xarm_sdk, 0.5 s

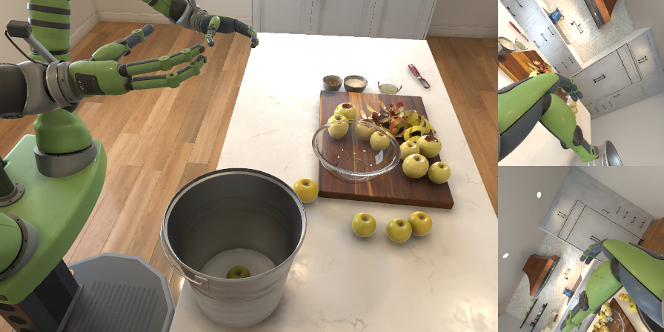R 539 -81 582, 65 75 10, 75 -65 5, 118, tips 15 -28 141, 23 110 144, 6 110 144. L 547 360 367, 40 -91 -7, -90 -41 12, 101, tips 16 16 143, 23 -100 144, 6 -99 144. Camera 743 -626 857, -11 72 -69, 99 14 -2
right.set_servo_cartesian([539.0, -81.5, 581.7, 25.7, -83.8, -156.5])
right.set_gripper_position(850)
right.move_thumb(15.1, -27.7, 140.8)
right.move_index(23.2, 110.2, 143.8)
right.move_middle(6.2, 110.4, 143.8)
left.set_servo_cartesian([547.2, 360.0, 367.1, 119.2, -82.2, -5.1])
left.set_gripper_position(724)
left.move_thumb(15.5, 16.0, 142.7)
left.move_index(23.0, -99.7, 143.8)
left.move_middle(6.0, -99.4, 143.6)

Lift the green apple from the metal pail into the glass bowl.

right.set_servo_cartesian([517.9, -140.6, 595.8, 25.8, -83.8, -161.6])
left.set_servo_cartesian([587.4, 286.6, 351.1, 146.9, -74.6, -53.6])
left.set_gripper_position(643)
left.move_thumb(15.1, 11.4, 143.2)
left.move_index(23.0, -92.1, 143.8)
left.move_middle(6.0, -91.8, 143.6)
